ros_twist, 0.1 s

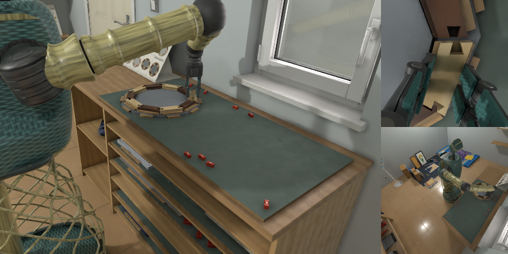R 786 76 66, 0 0 -100, 87 -50 0, 33. Base. Camera -25 -1106 625, 50 73 -46, 84 -54 5

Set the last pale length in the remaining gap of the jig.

twist: {linear: {x: -0.012, y: 0.009, z: -0.024}, angular: {x: 0.00, y: 0.00, z: 0.00}}
gripper: {position: 0.000}
cmd_vel: {linear: {x: 0.000, y: 0.000}, angular: {z: 0.00}}
